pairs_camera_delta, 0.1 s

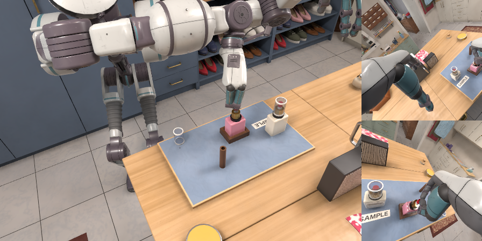R 167 -50 856, 8 72 69, -19 69 -70, 0, tips 24 46 133, 28 66 136, 8 54 92. L 425 -282 767, 9 71 70, -13 -69 71, 119, tips 21 14 152, 30 -130 154, 6 -130 154. Camera 1606, -8 -71 -70

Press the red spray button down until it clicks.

R: position x=+1 y=+1 z=+2 thumb thumb_x=+0 thumb_y=+4 thumb_z=+0 index index_x=+0 index_y=-1 index_z=+0 middle middle_x=+0 middle_y=+0 middle_z=+0 | L: position x=+0 y=+0 z=+0
